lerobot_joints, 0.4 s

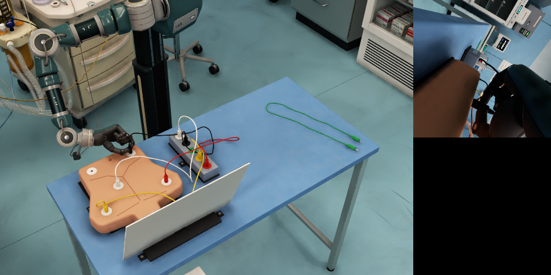R joints 97 117 -145 89 0 72 -41, 260 -443 83, 95 20 -22, -21 98 -2, 0, tips 17 37 106, 18 58 109, 7 45 63, -10 43 56, -23 42 51. Torso joints 770. Base. Camera 1288 -1212 1340, -48 54 -69, 76 66 -1
{"j1.pos": 97.4, "j2.pos": 117.3, "j3.pos": -144.9, "j4.pos": 88.8, "j5.pos": -0.1, "j6.pos": 71.5, "j7.pos": -40.8, "grip.pos": 0, "thumb_x.pos": 17.2, "thumb_y.pos": 36.6, "thumb_z.pos": 106.4, "index_x.pos": 18.2, "index_y.pos": 57.8, "index_z.pos": 108.6, "middle_x.pos": 6.7, "middle_y.pos": 44.8, "middle_z.pos": 62.7, "ring_x.pos": -9.9, "ring_y.pos": 43.3, "ring_z.pos": 55.8, "little_x.pos": -22.5, "little_y.pos": 42.4, "little_z.pos": 50.9, "t1.pos": 770.5, "forward.pos": 0.0, "left.pos": 0.0, "turn_left.pos": 0.0}

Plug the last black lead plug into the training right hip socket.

{"j1.pos": 100.3, "j2.pos": 117.1, "j3.pos": -147.7, "j4.pos": 87.1, "j5.pos": -0.7, "j6.pos": 71.9, "j7.pos": -40.7, "grip.pos": 0, "thumb_x.pos": 21.7, "thumb_y.pos": 59.5, "thumb_z.pos": 90.5, "index_x.pos": 24.4, "index_y.pos": 34.6, "index_z.pos": 90.6, "middle_x.pos": 6.7, "middle_y.pos": 45.0, "middle_z.pos": 62.5, "ring_x.pos": -10.6, "ring_y.pos": 42.9, "ring_z.pos": 55.0, "little_x.pos": -21.7, "little_y.pos": 42.4, "little_z.pos": 50.4, "t1.pos": 769.9, "forward.pos": 0.0, "left.pos": -0.1, "turn_left.pos": 0.0}
